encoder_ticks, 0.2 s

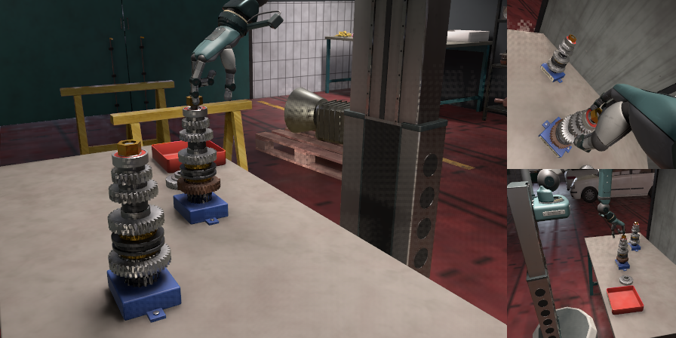R joints 0 53 131 -41 0, 482 17 1032, 0 0 -100, 100 0 0, 37, tips 15 14 125, 15 88 125, 6 43 74. Torso joints 936. Base. Camera 983 873 1201, -54 -78 -31, -82 58 -2
2046,2647,3539,1582,2047,37,15,14,125,15,88,125,6,43,74,936,0,0,2048

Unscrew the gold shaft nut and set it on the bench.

2067,2645,3561,1566,2047,32,15,14,125,16,78,125,6,43,74,936,0,0,2048
